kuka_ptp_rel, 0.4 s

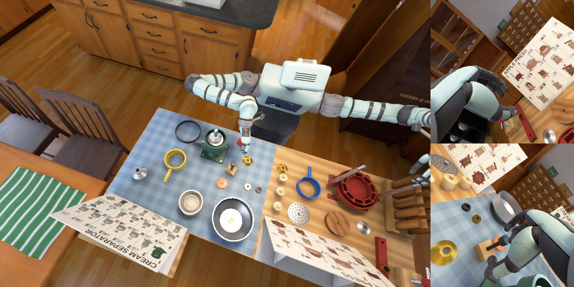R joints 116 81 -64 134 100 -93 99, 523 -134 151, 13 3 -99, 96 24 13, 35, tips 13 7 93, 13 72 94, 5 36 62. L joints 135 113 -67 95 126 -91 40, 538 443 360, 33 -3 -94, -94 7 -33, 28, tips 13 -19 105, 20 -60 105, 6 -60 106. Torso joints 63. Base. Camera 967 -154 970, -45 -13 -88, -33 94 3

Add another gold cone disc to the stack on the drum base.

R: PTP_REL {A1 3.25, A2 -12.22, A3 -11.52, A4 -0.82, A5 0.77, A6 -13.39, A7 28.95}
R: GRIP(35.2)
